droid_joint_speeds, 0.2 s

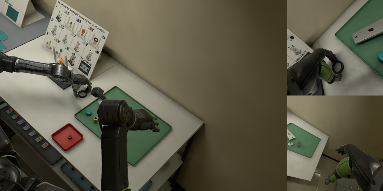R joints 102 64 -50 107 -95 110 -141, 418 -325 1227, 0 0 -100, 100 0 0, 96, tips 15 -12 123, 21 106 124, 4 106 125, -13 107 122, -28 104 102. L joints 57 47 -71 92 40 -59 52, 570 241 815, 0 0 -100, -100 0 0, 50, tips 15 -14 124, 24 -78 125, 6 -79 125, -10 -40 66, -21 -39 60. Torso joints 404. Base. Camera 9 -709 2017, 50 46 -74, 75 -65 11

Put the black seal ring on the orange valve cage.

[0.00, 0.00, 0.00, 0.00, 0.00, 0.00, 0.00, 0.00, 0.000, 0.000, 0.000, 0.000, 0.000, 0.000, 0.000, 0.000, 0.000, 0.000, 0.000, 0.000, 0.000, 0.000, 0.000, 0.00, 0.00, 0.00, 0.00, 0.00, 0.00, 0.00, 0.57, 0.000, -0.010, 0.000, 0.000, 0.015, 0.000, 0.000, 0.016, 0.000, 0.000, 0.000, 0.000, 0.000, 0.000, 0.000, 0.000, 0.000, 0.000, 0.00]
